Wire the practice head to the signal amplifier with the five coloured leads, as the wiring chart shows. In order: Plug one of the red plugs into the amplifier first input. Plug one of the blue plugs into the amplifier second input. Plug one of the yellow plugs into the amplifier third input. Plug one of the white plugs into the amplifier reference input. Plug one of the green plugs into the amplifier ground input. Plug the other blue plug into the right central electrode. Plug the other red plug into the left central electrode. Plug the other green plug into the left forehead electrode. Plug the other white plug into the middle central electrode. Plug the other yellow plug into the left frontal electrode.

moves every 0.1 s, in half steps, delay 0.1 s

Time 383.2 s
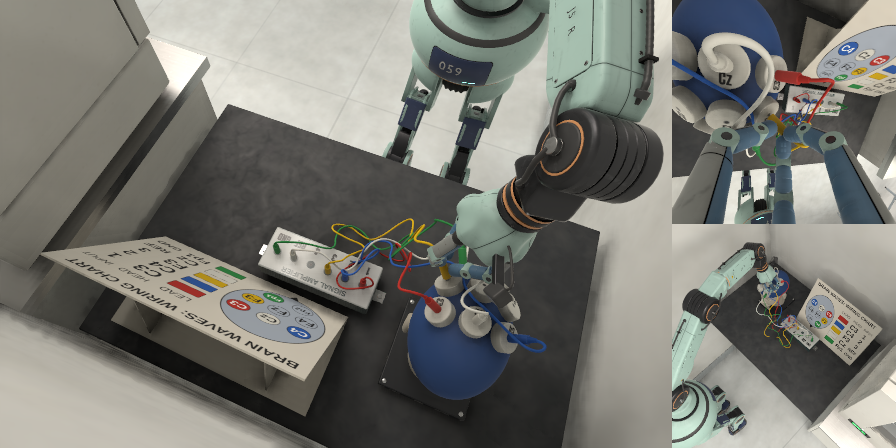C565 R536638306469595498430479568008t500482647i506506644m492504645e568566392

R510518485i488491492m513493492
hold
hold
Ri488491492m513493492
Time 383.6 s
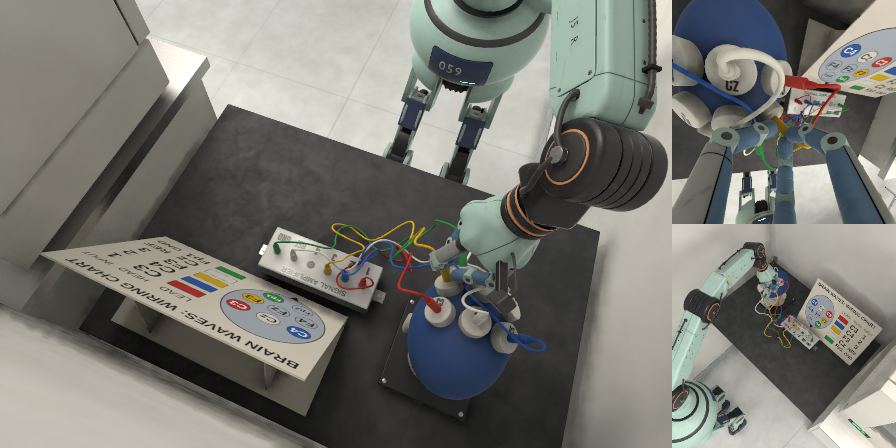C565 R536639305469595498430479568009t500482647i506508645m492506645e569568390

hold
Rt500499500i499496498m501498498
R501508496t500487500i524509502m478510501
R498502499t500479500i535515500m466516500
R497484507t500481500i537516499
R502466511t500480501i515508500m487507500
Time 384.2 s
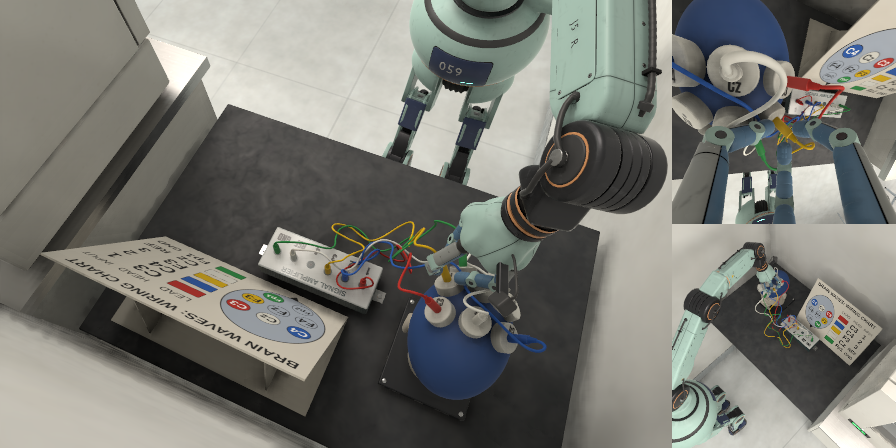C565 R537639304469595498430479568035t500477645i523514646m477513646e569568390

R510452519t500491501i500501501m500501501
R516442530t500499500i493498501
R522436549
R528432562
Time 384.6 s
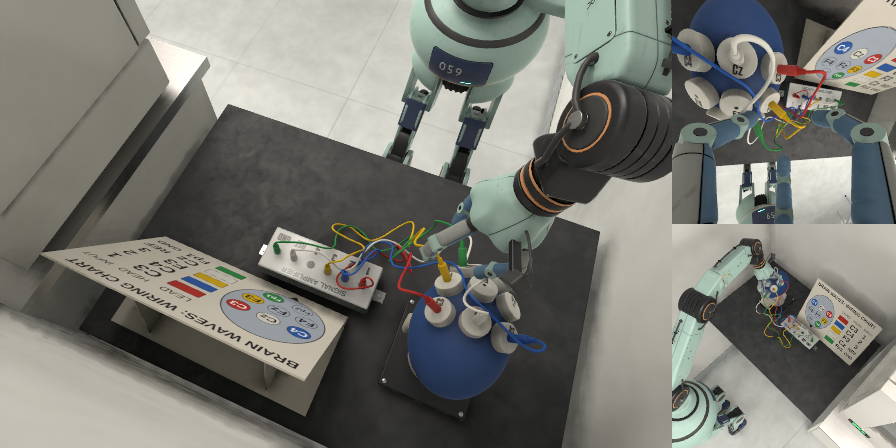C565 R538630309470595498430479568067t500459647i537521646m465520647e570561395

R531434570i499499500
R532442572
R528452566
R525462557
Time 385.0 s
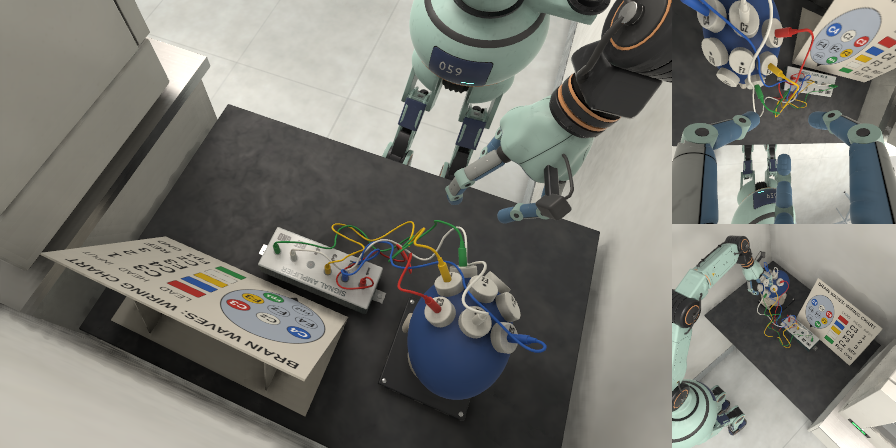C565 R544618321469595497430480568064t500460647i534520646m466520647e573546410

R520472544
R515478534
R508488518
R503496508
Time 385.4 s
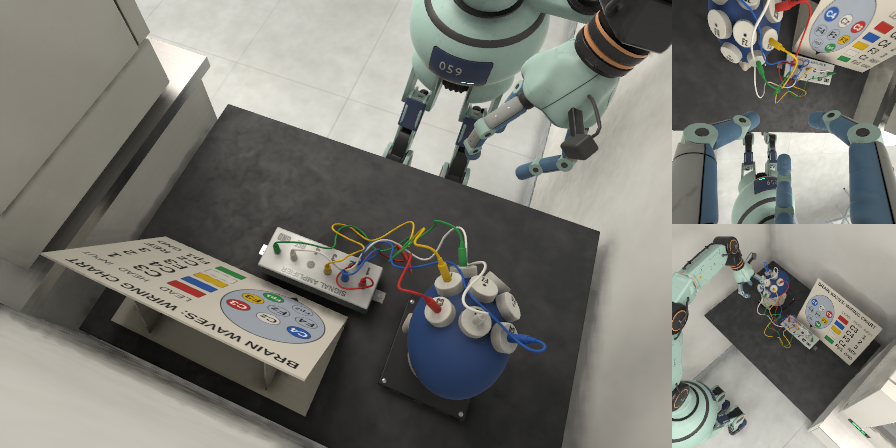C565 R549610333469595497430479568063t500460647i534520646m466520647e575539420

hold
hold
hold
hold
